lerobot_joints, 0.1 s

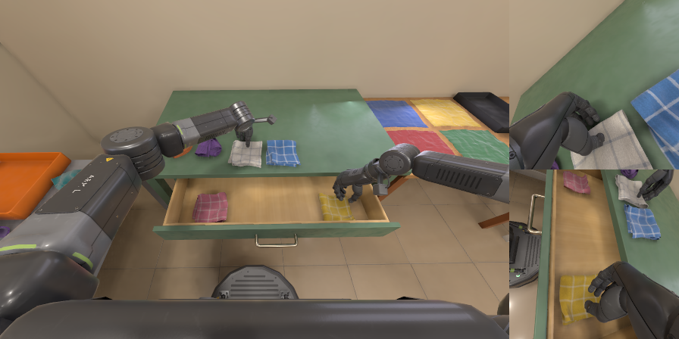R joints 89 70 -115 106 92 -48 -21, 372 -327 852, -22 -22 -95, 55 78 -31, 14, tips 15 32 124, 21 61 125, 4 61 125, -13 62 122, -28 63 109. L joints 77 9 -91 57 50 -60 61, 636 27 876, -5 -1 -100, -100 -1 5, 22, tips 15 -28 124, 21 -65 125, 4 -66 125, -12 -66 121, -28 -68 109. Torso joints 333. Base. Head 0 52. Camera 75 -2 1417, 60 0 -80, 0 -100 0
{"right_j1.pos": 88.9, "right_j2.pos": 70.3, "right_j3.pos": -114.5, "right_j4.pos": 106.2, "right_j5.pos": 92.0, "right_j6.pos": -47.7, "right_j7.pos": -21.2, "right_grip.pos": 15, "right_thumb_x.pos": 15.1, "right_thumb_y.pos": 32.4, "right_thumb_z.pos": 124.5, "right_index_x.pos": 20.7, "right_index_y.pos": 61.5, "right_index_z.pos": 125.4, "right_middle_x.pos": 4.1, "right_middle_y.pos": 61.3, "right_middle_z.pos": 125.2, "right_ring_x.pos": -12.8, "right_ring_y.pos": 62.1, "right_ring_z.pos": 121.8, "right_little_x.pos": -27.9, "right_little_y.pos": 63.4, "right_little_z.pos": 108.8, "left_j1.pos": 76.6, "left_j2.pos": 9.2, "left_j3.pos": -90.7, "left_j4.pos": 57.4, "left_j5.pos": 49.9, "left_j6.pos": -59.7, "left_j7.pos": 60.8, "left_grip.pos": 23, "left_thumb_x.pos": 14.9, "left_thumb_y.pos": -28.1, "left_thumb_z.pos": 124.4, "left_index_x.pos": 21.1, "left_index_y.pos": -64.8, "left_index_z.pos": 125.5, "left_middle_x.pos": 4.1, "left_middle_y.pos": -65.8, "left_middle_z.pos": 125.4, "left_ring_x.pos": -12.5, "left_ring_y.pos": -66.0, "left_ring_z.pos": 121.4, "left_little_x.pos": -27.8, "left_little_y.pos": -67.8, "left_little_z.pos": 109.3, "t1.pos": 333.1, "forward.pos": 0.0, "left.pos": 0.0, "turn_left.pos": 0.0, "pan.pos": 0.0, "tilt.pos": 51.9}

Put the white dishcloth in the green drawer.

{"right_j1.pos": 88.9, "right_j2.pos": 70.2, "right_j3.pos": -114.5, "right_j4.pos": 106.1, "right_j5.pos": 92.0, "right_j6.pos": -47.7, "right_j7.pos": -21.2, "right_grip.pos": 15, "right_thumb_x.pos": 15.0, "right_thumb_y.pos": 32.4, "right_thumb_z.pos": 124.5, "right_index_x.pos": 20.7, "right_index_y.pos": 61.3, "right_index_z.pos": 125.3, "right_middle_x.pos": 4.5, "right_middle_y.pos": 61.5, "right_middle_z.pos": 125.2, "right_ring_x.pos": -12.8, "right_ring_y.pos": 62.1, "right_ring_z.pos": 121.8, "right_little_x.pos": -28.0, "right_little_y.pos": 63.4, "right_little_z.pos": 108.8, "left_j1.pos": 76.4, "left_j2.pos": 9.2, "left_j3.pos": -90.7, "left_j4.pos": 57.3, "left_j5.pos": 49.7, "left_j6.pos": -59.6, "left_j7.pos": 60.8, "left_grip.pos": 21, "left_thumb_x.pos": 15.0, "left_thumb_y.pos": -30.6, "left_thumb_z.pos": 124.4, "left_index_x.pos": 21.1, "left_index_y.pos": -62.8, "left_index_z.pos": 125.4, "left_middle_x.pos": 4.1, "left_middle_y.pos": -63.3, "left_middle_z.pos": 125.4, "left_ring_x.pos": -12.5, "left_ring_y.pos": -63.5, "left_ring_z.pos": 121.4, "left_little_x.pos": -27.7, "left_little_y.pos": -65.2, "left_little_z.pos": 109.3, "t1.pos": 333.0, "forward.pos": 0.1, "left.pos": -0.2, "turn_left.pos": 0.0, "pan.pos": -0.1, "tilt.pos": 51.9}
